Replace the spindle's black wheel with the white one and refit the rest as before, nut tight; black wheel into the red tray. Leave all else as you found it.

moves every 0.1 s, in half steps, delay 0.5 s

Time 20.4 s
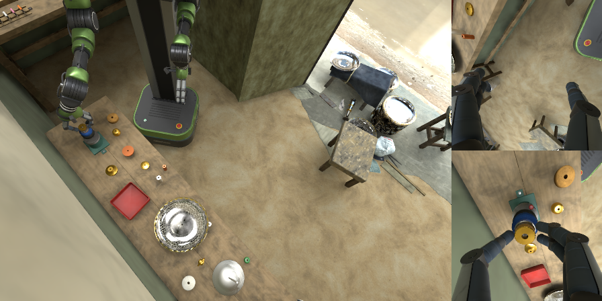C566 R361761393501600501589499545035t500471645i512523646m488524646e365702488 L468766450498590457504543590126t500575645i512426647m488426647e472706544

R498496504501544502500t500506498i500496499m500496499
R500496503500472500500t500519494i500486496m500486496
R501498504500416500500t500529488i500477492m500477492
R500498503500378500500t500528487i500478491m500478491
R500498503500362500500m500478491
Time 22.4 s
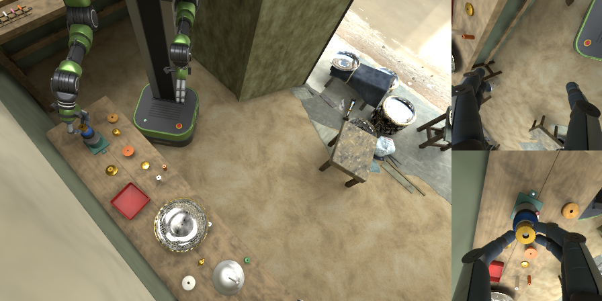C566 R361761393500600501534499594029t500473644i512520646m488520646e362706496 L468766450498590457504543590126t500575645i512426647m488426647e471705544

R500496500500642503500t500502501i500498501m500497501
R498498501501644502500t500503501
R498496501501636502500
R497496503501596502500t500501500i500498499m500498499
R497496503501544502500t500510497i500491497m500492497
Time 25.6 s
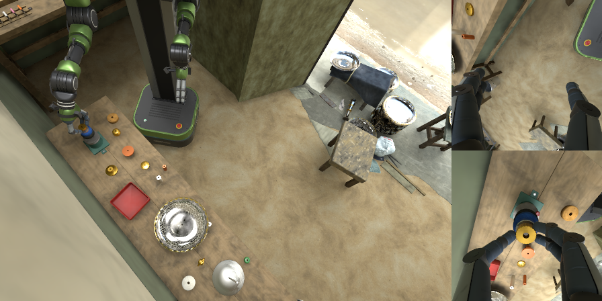C566 R361761393500600500525499597028t500474645i512519646m488519647e362706496 L468766450498590457504543590126t500575645i512426647m488426647e471705544

R497498500500644503500m500504500
R498498501500642503500t500503501i500497500m500497500
R498498501500642500500t500503501i500495500m500495500
R497496503501618502500t500503501
Rt500501500
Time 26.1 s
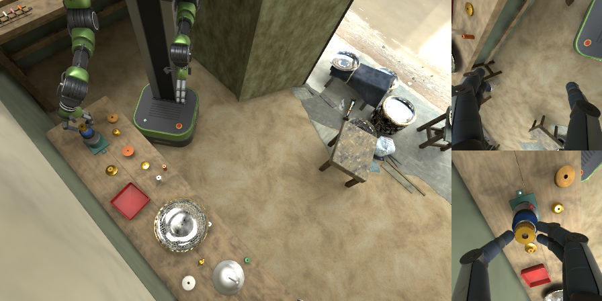C566 R361761393501600500589499545035t500471645i512522646m488523647e366702487 L468766450498590457504543590126t500575645i512426647m488426647e472705544

R498496504501508502500t500508498i500494498m500494498
R500498503500442500500t500518493i500487495m500486495
R501498504499394498500t500527488i500479492m500479492
R501496504500368500500t500525489
R501496504500358500500t500524490
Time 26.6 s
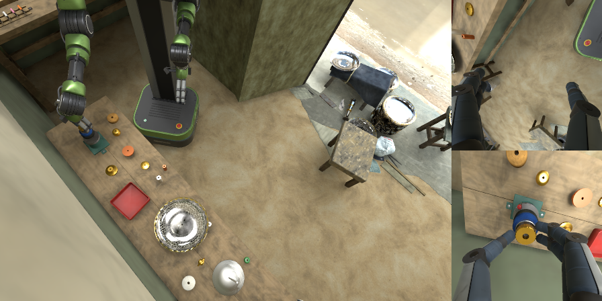C566 R361761393500600499591499458032t500473645i512522647m488522647e367691470 L468766450498590457504543590126t500575645i512426647m488426647e471705544

R501496504501354502500t500523490i500482493
R501496504498354501500t500522491m500482493
R501496504498354501500i500483494m500483494
R501496504497356500500t500521492i500484494m500484494
R501496504497356500500
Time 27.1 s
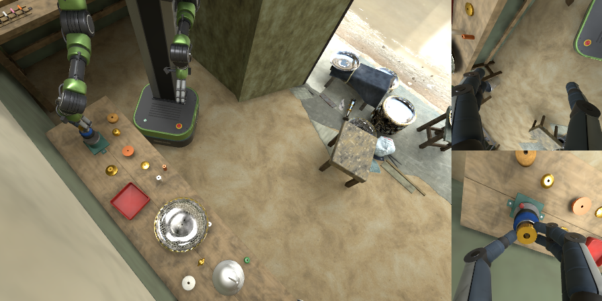C566 R361761393501600500596499471024t500477644i512519646m488519646e367695475 L468766450498590457504543590126t500575645i512426647m488426647e471705544

R500496503496382501500t500511497i500492498m500492498
R500496503496426501500t500501500i500501500m500501500
R501496504497490500500t500499500i500502500m500502500
R503496503499556498500t500498500i500503500m500503500
R501498502500604500500t500497500i500503500m500503500
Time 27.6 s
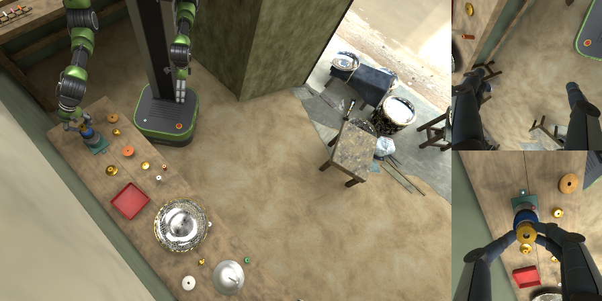C566 R361761393501600502569498573024t500477644i512518646m488518646e364704491 L468766450498590457504543590126t500575645i512426647m488426647e471705544

R500498500498632501500i500503500m500503500
R500498500498640501500t500499499
R500496500498644501500
R500496500498644501500i500504500m500504500
R499496498500644503500t500501500
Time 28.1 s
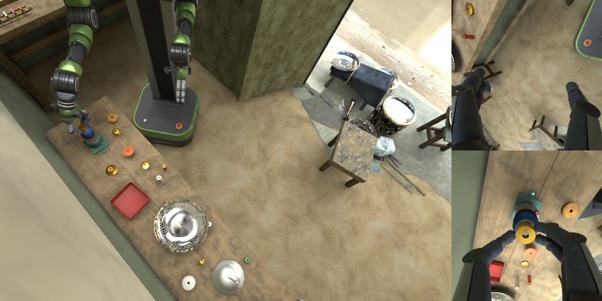C566 R361761393500600501534499594030t500473645i512520646m488520646e363705496 L468766450498590457504543590126t500575645i512426647m488426647e471705544

R497498500501642502500t500502502i500497501m500497501
R498496501501642502500i500496501m500496501
R497496503501618502500t500503501
Rt500505500i500497500m500497500
R498498504501508502500t500504499i500497499m500497499
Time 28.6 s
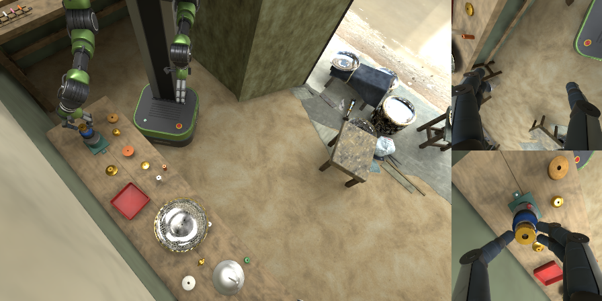C566 R361761393501600500597499526035t500471644i512523646m488524646e367700484 L468766450498590457504543590126t500575645i512426647m488426647e472705544

R500498503500440500500t500511496i500491497m500491497
R501498504500394500500t500517494i500486495m500486495
R500498503500368500500i500487496
R500496503500358500500t500517494i500487496m500486496
R500496503500356500500i500488496m500487496
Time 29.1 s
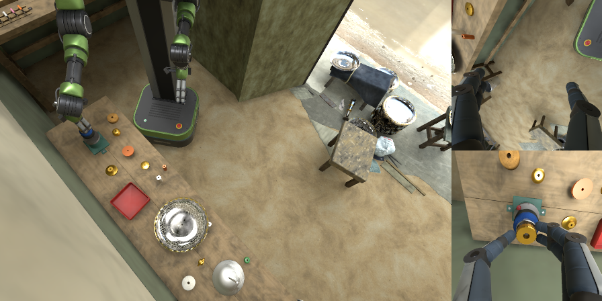C566 R361761393500600500581500442030t500474646i512521647m488522647e367689468 L468766450498590457504543590126t500575645i512426647m488426647e471705544

R500496503498354501500t500516494
R500496503498356501500t500515494i500490496m500489496
R501496504497356500500t500514495
R501496504497356500500i500491497m500490497
R501496502494380500500t500507498i500495499m500495499
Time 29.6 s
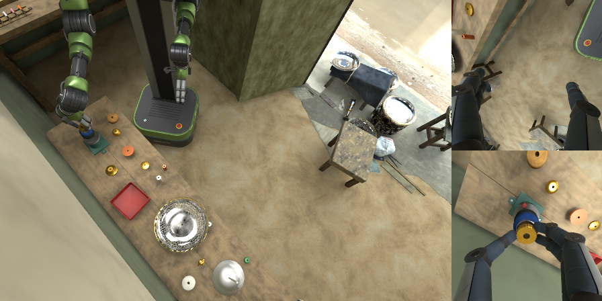C566 R361761393501600500600499500025t500477645i512519646m488519646e367697478 L468766450498590457504543590126t500575645i512426647m488426647e471705544

Rt500501500i500501500m500501500
R501496502497490500500t500499500i500502500m500502500
R501496502498556501500t500498500i500503500m500503500
R501498502500604500500t500497500i500504500m500504500
R501498502498632501500t500496500i500507500m500507500
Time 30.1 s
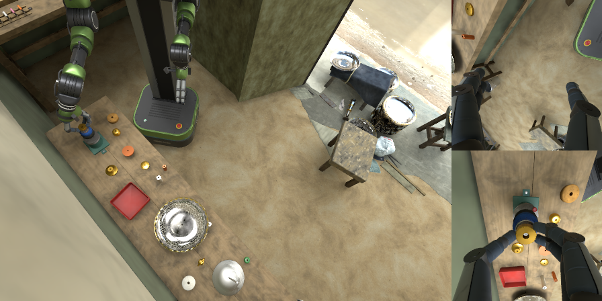C566 R361761393501600502561498579025t500476645i512518646m488519646e364705493 L467766450498590457504543590126t500575645i512426647m488426647e471705544

R500498500498640501500t500496500i500506500
R499496498498644501500i500505500
R499496498498644501500t500501500
R499498498500644503500m500501500
R498498501501642502500t500508500i500496500m500495500
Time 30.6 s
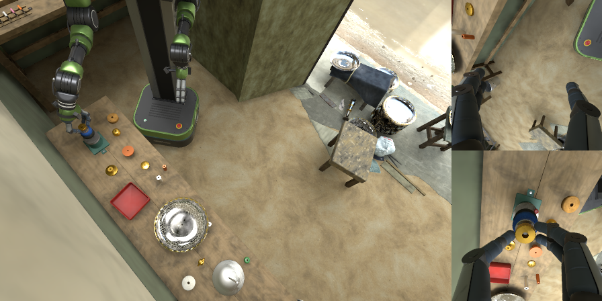C566 R361760393500600501549499587032t500472645i512521646m488522646e363705494 L468766450498590457504543590126t500575645i512426647m488426647e471705544

R498496501501642502500t500504500m500495500
R497496503501618502500t500504500
Rt500499500i500496500m500496500
R500496503501508502500t500503500i500498500
R500498503500442500500t500513496i500491497m500491497
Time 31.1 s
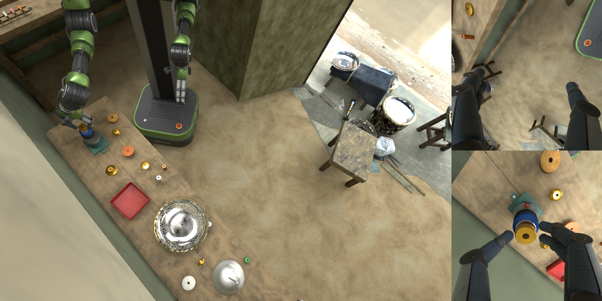C566 R361761393501600500600499506040t500470645i512528646m488527646e367698480 L468766450498590457504543590126t500575645i512426647m488426647e472705544

R501498504500394500500t500525490i500483494m500483493
R501498504500368500500t500530486i500478492m500478491
R503496503500358500500t500528487i500481493m500479492
R503496503500356500500t500527488
R503496503498354501500t500526489i500483494
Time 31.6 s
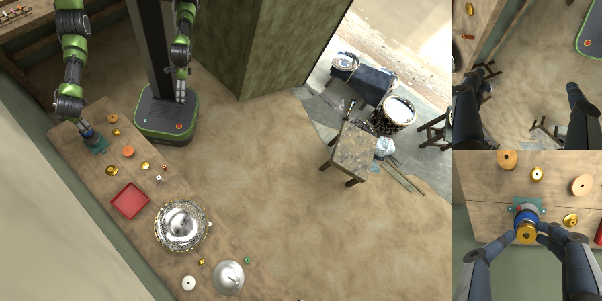C566 R361760393500600500581500441031t500474645i512522646m488522646e367689467 L468766450498590457504543590126t500575645i512426647m488426647e471705544

R503496503497354500500m500481493
R501496504497354500500t500525489i500484494
R501496504497356500500t500524490m500482494
R503496503496380501500i500485495m500483494
R503496503496424501500t500523491
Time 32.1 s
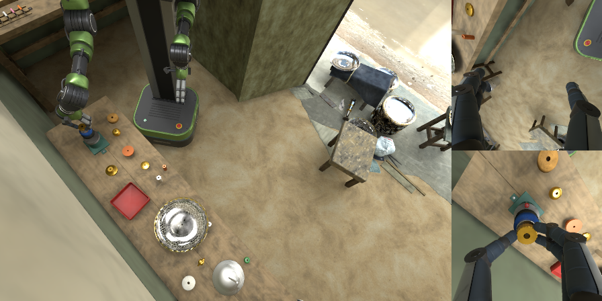C566 R361761393501600501598499520024t500478644i512518645m488519645e367699482 L467766450498590457504543590126t500575645i512426647m488426647e471705544

Ri500486495
R503496503497488500500t500522491m500484494
Rt500521492i500487495
R503496503499498498500m500485494
hold
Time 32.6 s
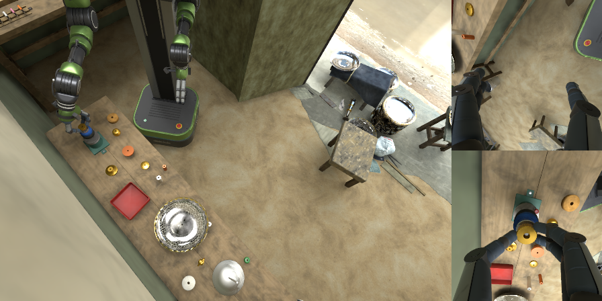C566 R361761393500600502537498593024t500478644i512519645m488519646e363705495 L467766450498590457504543590126t500575645i512426647m488426647e471705544

Rm500485495
Rt500516495i500491497m500489496
R503496503500502500500t500505499i500497499m500496499
R503498503500510500500t500499500i500501500m500501500
R503498503500548500500t500498500i500502500m500502500
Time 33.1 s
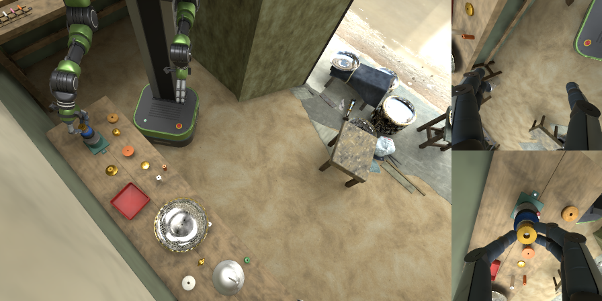C566 R361760393500600500522500598024t500477644i512519645m488519646e362706497 L468766450498590457504543590126t500575645i512426647m488426647e471705544

R503498503500590500500t500497500i500503500m500503500
R501498502500622500500t500497500i500504500m500504500
R498498501498638501500
R500496500498642501500t500500499
R499496498498644501500
R499496498500644503500t500501500i500503500m500503500
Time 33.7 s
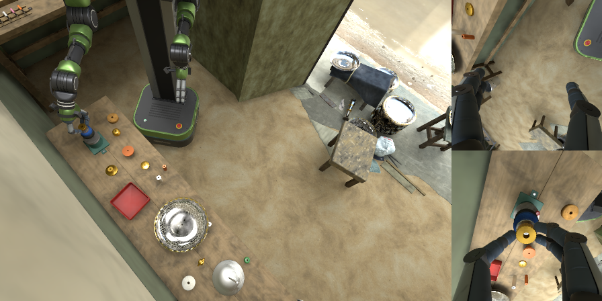C566 R361760393500600501528499596029t500474645i512520646m488520646e362706496 L468766450498590457504543590126t500575645i512426647m488426647e471705544

R499498498500642503500t500502501i500498501m500497500
R500498500501642502500t500503501i500497501
R500496503501634502500t500503501
R498496504501596502500t500500501i500501500m500501500
R498496504501544502500t500507498i500496499m500496499
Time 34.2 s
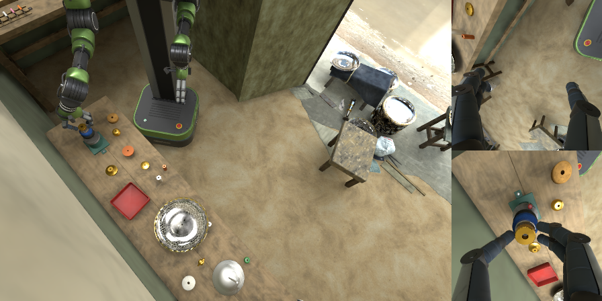C566 R361761393501600500593499536035t500472644i512524646m488524646e366701485 L468766450498590457504543590126t500575645i512426647m488426647e471705544

R500498503500472500500t500520493i500486495m500486496
R500498503500416500500t500529487i500477492m500478492
R500498503499378498500t500528487i500479492m500478492
R501496502500362500500t500527488i500481493m500479492
R501496502500356500500t500524490i500483494m500481493
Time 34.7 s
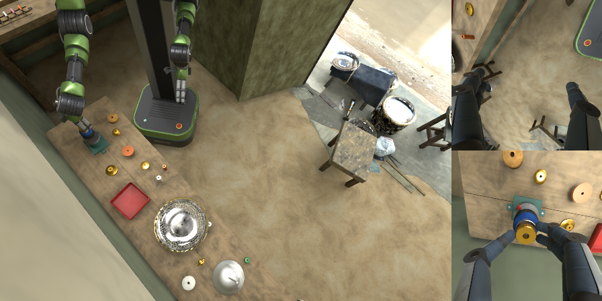C566 R361760393500600500584500445031t500474646i512522647m488522646e367690468 L468766450498590457504543590126t500575645i512426647m488426647e471705544

R501496502498354501500t500523491i500485495m500482494
R503496503498354501500t500522491m500483494
R503496503498356501500t500521492i500486495m500484495
R503496503497356500500t500520493i500487496m500485495
R503496503496364501500t500515495i500491497m500489497
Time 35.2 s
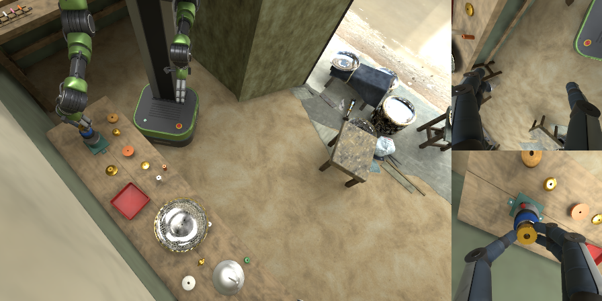C566 R361761393501600500600499490024t500478644i512518645m488519646e367696477 L467766450498590457504543590126t500575645i512426647m488426647e471705544

R501496502494402500500t500505498i500497499m500496499
R503496503496454501500t500499500i500501500m500501500
R503498503497526500500t500499500i500502500m500502500
R504498502500582500500t500498500i500503500m500504500
R503498500500622500500t500498500i500505500m500505500
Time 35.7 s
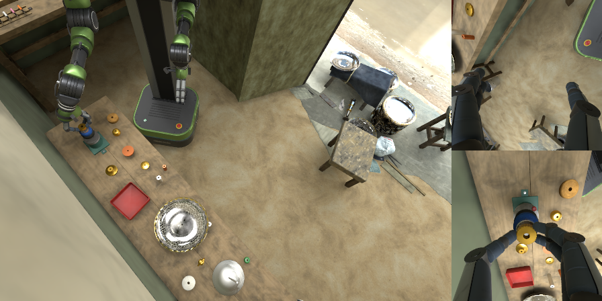C566 R361760393500600502561498579024t500477645i512518646m488519646e364704492 L467766450498590457504543590126t500575645i512426647m488426647e471705544

R500498500498638501500i500504500
R499498498498642501500t500499499
R497496500498644501500
R497496500498644501500
R498496501500644503500t500502501i500497501m500497501
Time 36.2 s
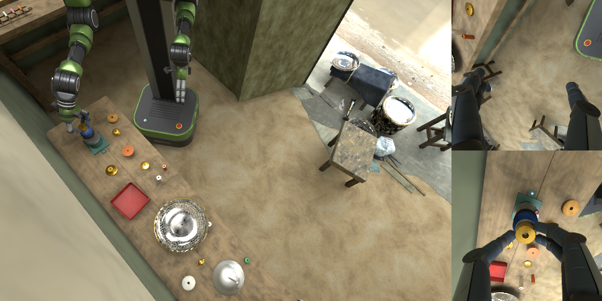C566 R361760393500600501541499591030t500473645i512520646m488521646e363705495 L468766450498590457504543590126t500575645i512426647m488426647e471705544

R500496500501642502500m500496500
R498496501501634502500t500503501m500496500
R497496503501596502500t500504501i500498500
R498498504501544502500t500502500
R500498503500472500500t500508498i500493498m500494499
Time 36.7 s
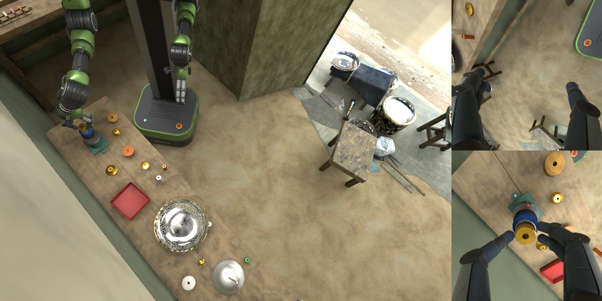C566 R361760393501600500597499526036t500471644i512524646m488525646e367699482 L468766450498590457504543590126t500575645i512426647m488426647e472705544

R500498503500414500500t500517493i500485494m500486495
R500498503500378500500t500523490i500481493m500481493
R500496503500362500500t500520492i500484494m500484494
R500496503500358500500t500519493i500485495m500485495
R500496503498356501500t500518493i500486495
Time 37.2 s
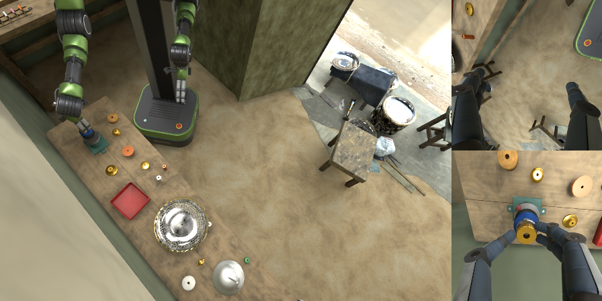C566 R361760393500600500580500440029t500475646i512521647m488521646e367689468 L468766450498590457504543590126t500575645i512426647m488426647e471705544

R500496503498356501500t500517494i500486496m500486496
R501496502498356501500i500487496
R501496502497356500500t500517494m500487496
R501496502497364500500t500513496i500491497m500490497
R501496502494402500500t500505499i500497499m500497499
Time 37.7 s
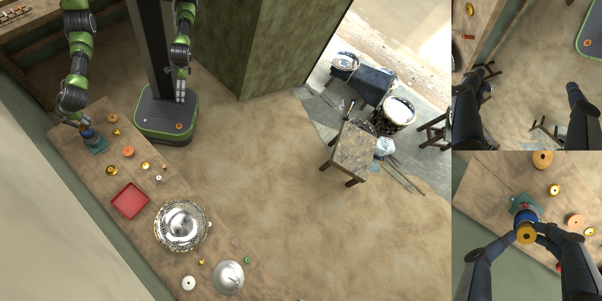C566 R361760393501600501599499511024t500477644i512518646m488519646e367698480 L468766450498590457504543590126t500575645i512426647m488426647e471705544

R501496502494454500500t500499500i500501500m500501500
R501496502497526500500t500498500i500502500m500502500
R503498503499584498500t500497500i500503500m500503500
R503498500500622500500t500497500i500504500m500505500
R500498500498638501500t500496500i500508500m500507500
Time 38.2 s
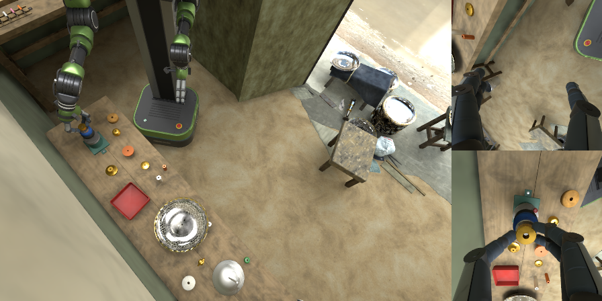C566 R361760393500600502545498589025t500476645i512517646m488518646e363705494 L467766450498590457504543590126t500575645i512426647m488426647e471705544

R499498498498642501500t500496500
R499496498498644501500t500498500m500504500
R500496500500644503500t500502500
R500496500501644502500t500504500i500495500m500496500
R498498501501642502500t500509500i500495500
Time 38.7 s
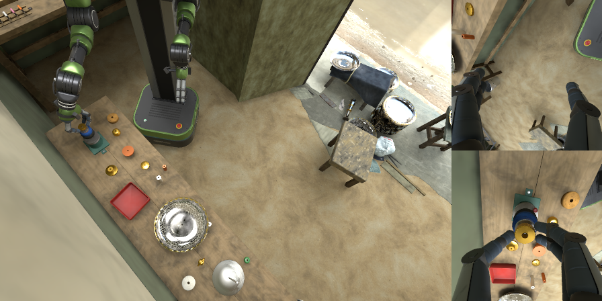C566 R361760393501600501549499587031t500472645i512520647m488521646e364705494 L468766450498590457504543590126t500575645i512426647m488426647e471705544

R498498501501634502500t500504500i500495500m500495500
R497496503501596502500t500501500i500496500m500496500
R498496504501544502500t500506499i500495499m500496499
R500496503500472500500t500517494i500488496m500488496
R500498503500414500500t500528488i500479492m500479492
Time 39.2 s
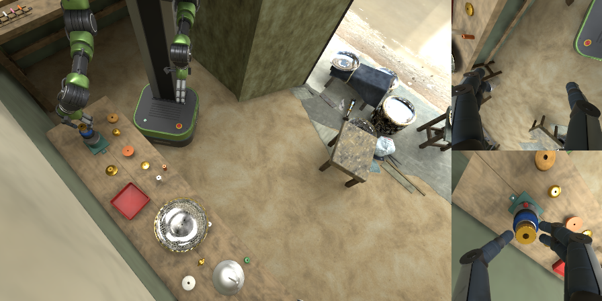C566 R361760393501600500600499506040t500470645i512527647m488527646e367697478 L468766450498590457504543590126t500575645i512426647m488426647e472705544

R501498502500378500500t500528487i500478491m500478492
R501496502500362500500t500526488i500480492m500479492
R501496502500356500500t500524490i500482493m500481493
R501496502498354501500t500523491i500483494m500482494
R503496503498354501500t500522491i500484494m500483494
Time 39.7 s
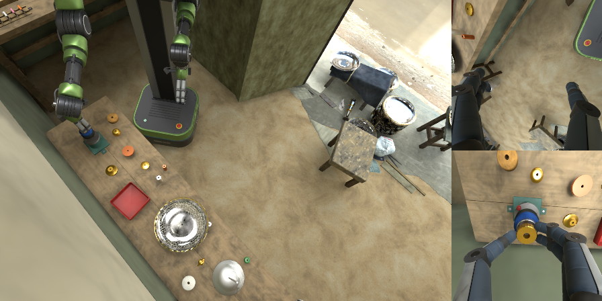C566 R361760393500600500582500443027t500476645i512520646m488521646e367690468 L468766450498590457504543590126t500575645i512426647m488426647e471705544

R503496503497356500500m500484494
R503496503497356500500t500521492i500485495m500485495
R503496503496364501500i500486495
R503496503496400501500t500520492
R503496503t500520493m500486495
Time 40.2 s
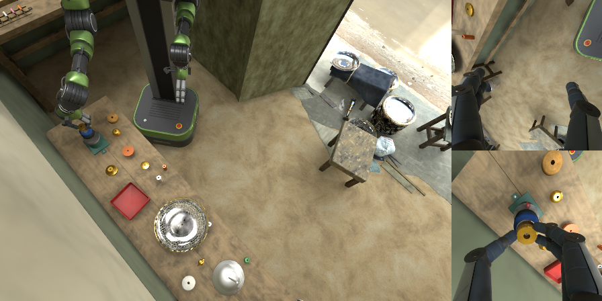C566 R361760393501600501598499520024t500477644i512518646m488519646e366700484 L467766450498590457504543590126t500575645i512426647m488426647e471705544

R503496503497478500500
hold
hold
Rt500519493i500487495m500487495
Rt500510497i500494498m500493498
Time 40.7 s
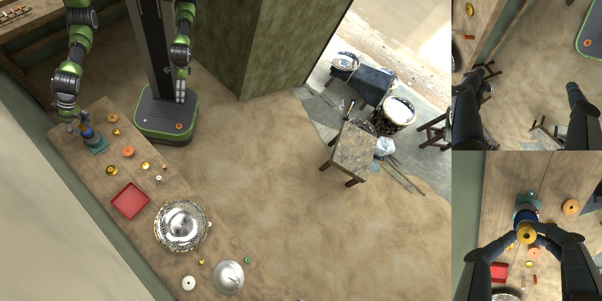C566 R360760393500600501531499595024t500477644i512518646m488519646e362705496 L467766450498590457504543590126t500575645i512426647m488426647e471705544

R503496503499502498500t500501500i500499500m500499500
R503496503500526500500t500499500i500501500m500501500
R503498503500570500500t500498500i500503500m500503500
R503498503500608500500t500497500i500504500m500504500
R501498502500632500500i500504500m500504500
R500498500498640501500t500498500
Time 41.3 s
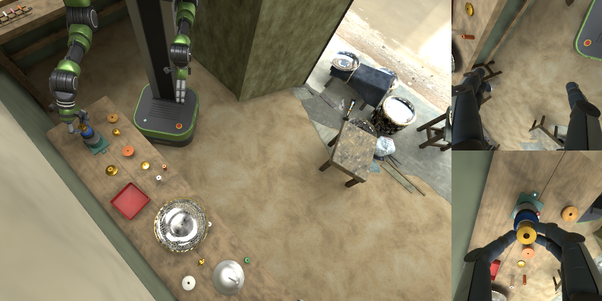C566 R361760393500600500522500598025t500476645i512518646m488519646e362706497 L467766450498590457504543590126t500575645i512426647m488426647e471705544

R499496498498644501500t500499499
R499496498500644503500
R499496498500644503500t500501500i500504500m500503500
R500498500500642503500t500503501i500497500m500496500
R498498501501642502500
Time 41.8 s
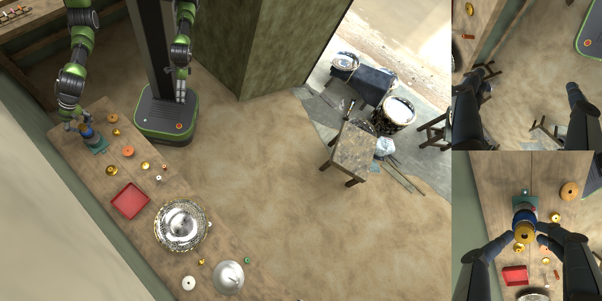C566 R361760394501600501564499576034t500471645i512522646m488523646e364704493 L468766450498590457504543590126t500575645i512426647m488426647e471705544

R497496503501618502500t500504501m500496501
Rt500504500
R498496504500508500500t500505500m500499500
R500498503500440500500t500510496i500493498m500492497
R501498504500394500500t500520492i500485495m500484494
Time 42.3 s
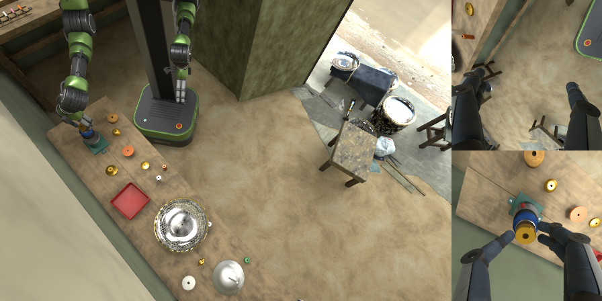C566 R361760393501600499597499476034t500472645i512524646m488524646e367695476 L468766450498590457504543590126t500575645i512426647m488426647e471705544

R503498503500368500500t500520491i500484494m500483494
R501496502500358500500t500521491i500484494m500483494
R501496502498356501500
R500496503498354501500t500521492i500485495
R501496504498356501500
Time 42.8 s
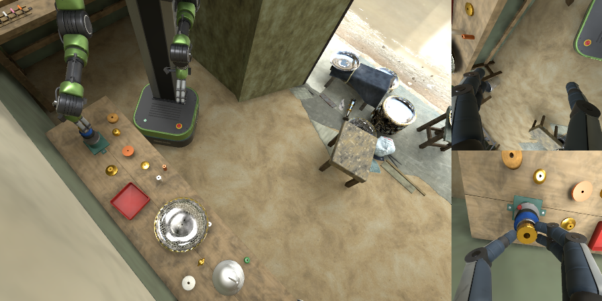C566 R361760393500600500589500455026t500477645i512520646m488520646e367690469 L468766450498590457504543590126t500575645i512426647m488426647e471705544

R501496504497356500500
R503496503497356500500
R501496502496380501500t500511497i500493498m500492498
Rt500501500i500501500m500501500
R503496503497488500500t500499500i500502500m500502500
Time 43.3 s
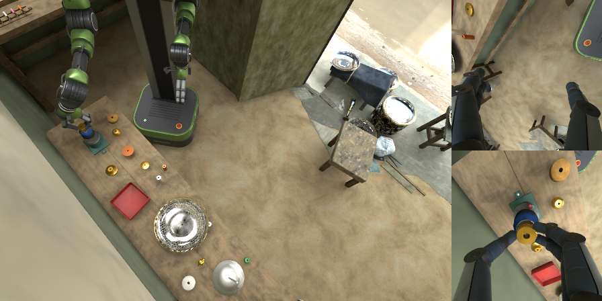C566 R361760393501600501592499540024t500477644i512518645m488519646e366701485 L467766450498590457504543590126t500575645i512426647m488426647e471705544

R503498503499552498500t500498500i500502500m500503500
R503498503499596498500t500497500i500503500m500504500
R501498502498620501500i500504500
R500498500498630501500t500498499i500503500
R499496498498632501500
